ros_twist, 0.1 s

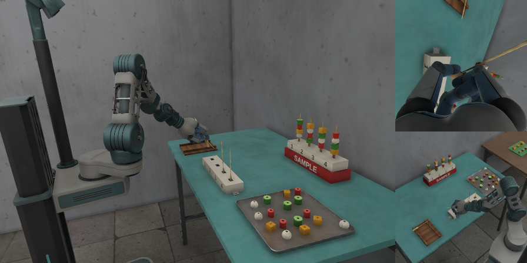R 574 71 144, 77 4 -64, 53 -59 61, 7, tips 0 -14 158, -13 0 133, 0 12 157, 23 0 98. Base. Camera 51 -1088 574, 37 88 -29, 91 -40 -6

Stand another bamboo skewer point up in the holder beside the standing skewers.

twist: {linear: {x: 0.003, y: -0.099, z: -0.016}, angular: {x: 0.82, y: -0.23, z: -0.88}}
gripper: {position: 0.000}
thumb: {thumb_x: 0.000, thumb_y: 0.000, thumb_z: 0.000}
index: {index_x: 0.000, index_y: 0.000, index_z: 0.000}
middle: {middle_x: 0.000, middle_y: 0.000, middle_z: 0.000}
ring: {ring_x: 0.000, ring_y: 0.000, ring_z: 0.000}
cmd_vel: {linear: {x: 0.000, y: 0.000}, angular: {z: 0.00}}
